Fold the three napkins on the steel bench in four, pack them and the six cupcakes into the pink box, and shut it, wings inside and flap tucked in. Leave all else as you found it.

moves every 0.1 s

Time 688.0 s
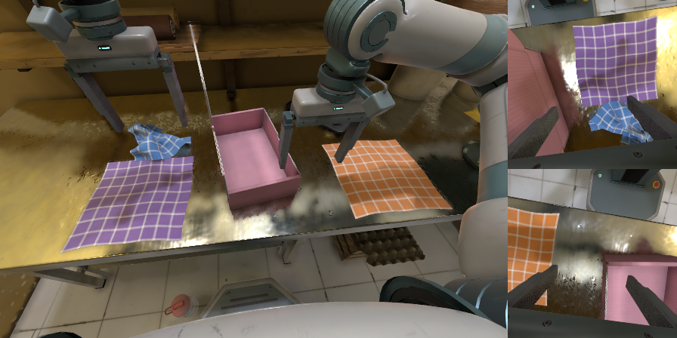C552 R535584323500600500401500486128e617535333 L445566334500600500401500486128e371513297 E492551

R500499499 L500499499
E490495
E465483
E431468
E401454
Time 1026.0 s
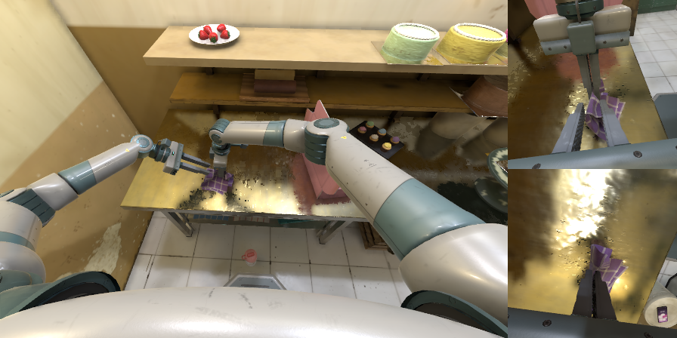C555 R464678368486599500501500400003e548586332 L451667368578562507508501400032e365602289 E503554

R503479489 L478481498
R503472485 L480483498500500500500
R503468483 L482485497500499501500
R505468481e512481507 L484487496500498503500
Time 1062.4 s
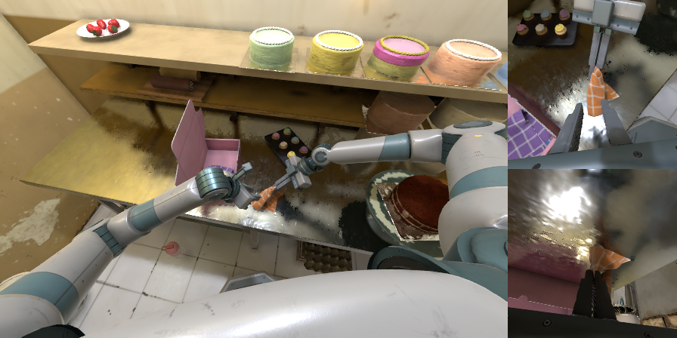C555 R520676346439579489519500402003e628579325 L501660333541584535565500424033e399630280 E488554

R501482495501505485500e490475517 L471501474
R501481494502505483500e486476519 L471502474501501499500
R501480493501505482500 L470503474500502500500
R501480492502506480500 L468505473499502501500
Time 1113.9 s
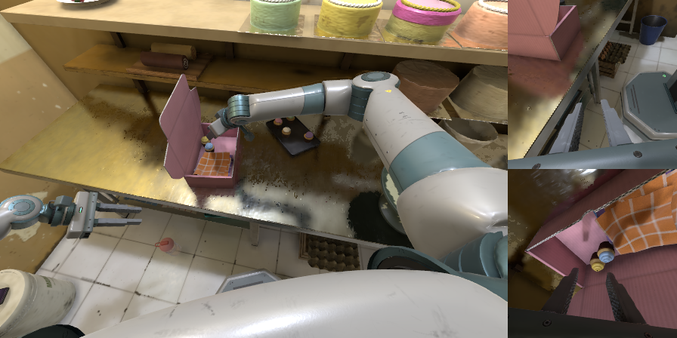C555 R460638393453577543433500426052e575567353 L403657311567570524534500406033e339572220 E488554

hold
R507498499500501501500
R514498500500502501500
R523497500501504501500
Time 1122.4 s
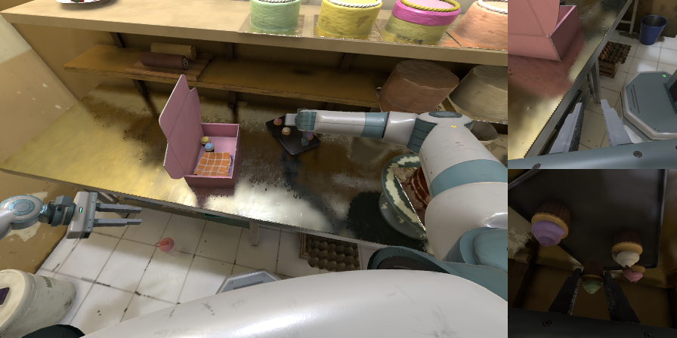C555 R551650433503562579400500503042e616581334 L402657311567570524534500406033e338572220 E488554

R504488478e514493493
R503488478
R501488478500499500500
R499489479
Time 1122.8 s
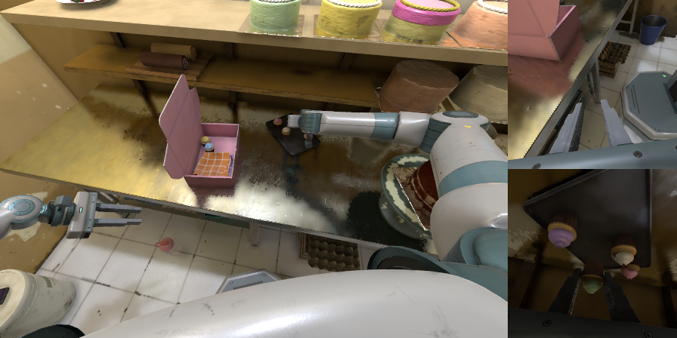C555 R552647426502562578400500502042e621579332 L402657311567570524534500406033e338572220 E488554

R497490479500499500500
R493491478500499500500
R490491478500499500500
R487491477499498500500
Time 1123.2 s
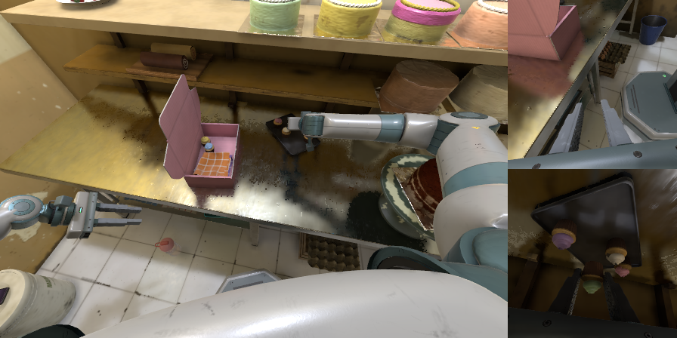C555 R550643419501562578400500501042e623578330 L402657311567570524534500406033e338572220 E488554

R485491477
R483492478499498500500e496497504
R480492479
R479492481500498500500
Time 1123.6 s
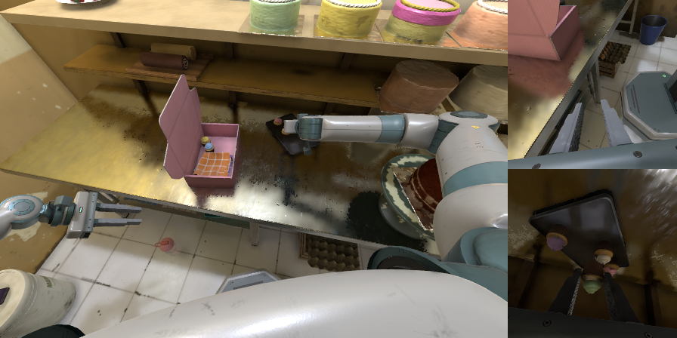C555 R545641411499563578400500499042e623578331 L402657311567570524534500406033e338572220 E488554

R477493482
R476493485499498501500
R473494487499498501500
R467493491499497500500e476502515
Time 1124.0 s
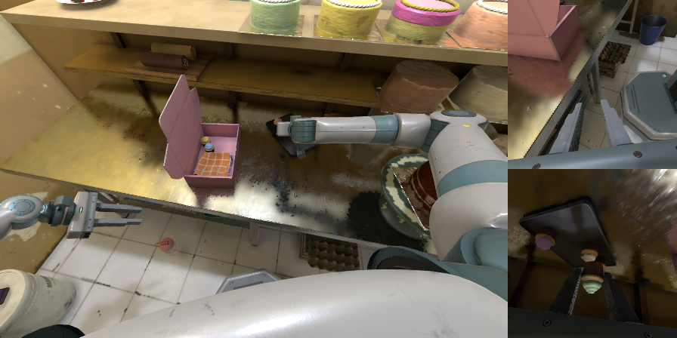C555 R537639406497564577400500497042e619579333 L402658311567570524534500406033e338572220 E488554

R458493493e469503519
R449493496499497500500e459503523
R442494497499497500500e452505524
R437494499499497500500e446506524
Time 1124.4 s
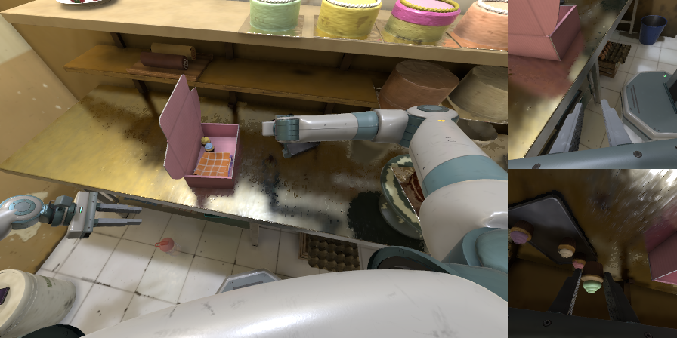C555 R520637404495564576400500493042e607580340 L402658311567570524534500406033e338572220 E488554

R435493500500497500500e443505523
R435494501500497501500e442504520
R439495502e444503517
R445497502499498501500
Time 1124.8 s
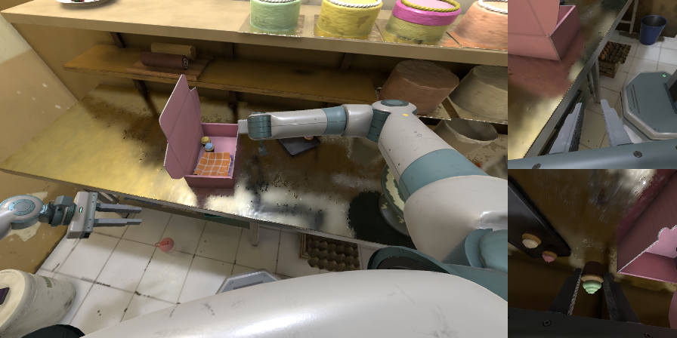C555 R499635405493565576400500490042e588581347 L403658311567570524534500406033e339572220 E488554

R452497502499498500500
R458498502
R462499503500498500500
R465500503e465500504
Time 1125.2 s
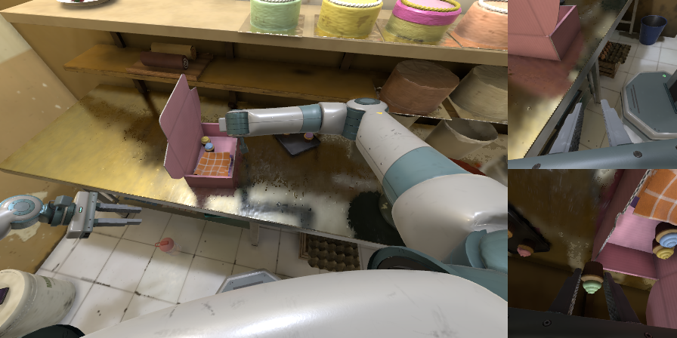C555 R483635406491566575401500489042e573582349 L403657311567570524534500406033e339572220 E488554

R466501503
R468501503500499501500
R470502502
R474502502500498500500
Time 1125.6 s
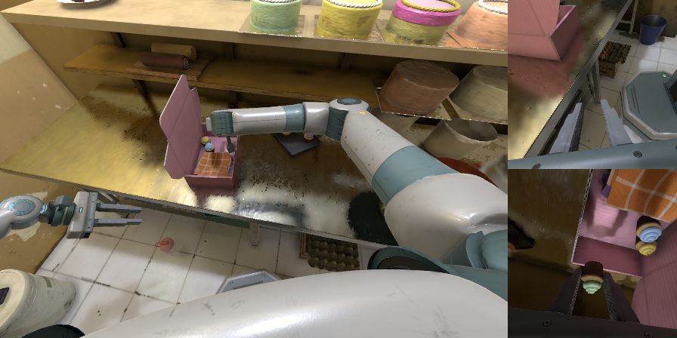C555 R472636407490566575401500487042e563583350 L403658311567570524534500406033e339572220 E488554

R477502501
R482502501500499500500
R486503501
R491505501
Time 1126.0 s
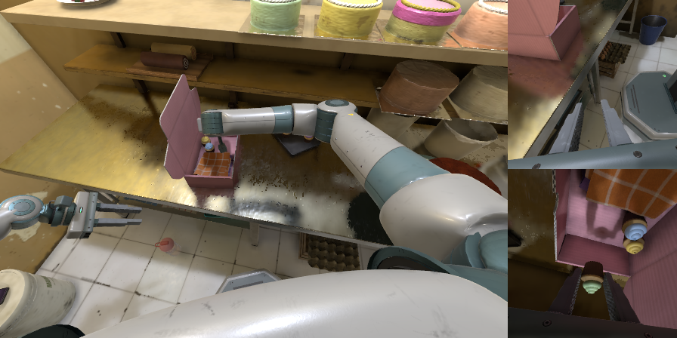C555 R464637408490566574401500486042e556584350 L403657310567570524534500406033e339572220 E488554

R495509501e490502499
R497513500
R498516500
R498518501
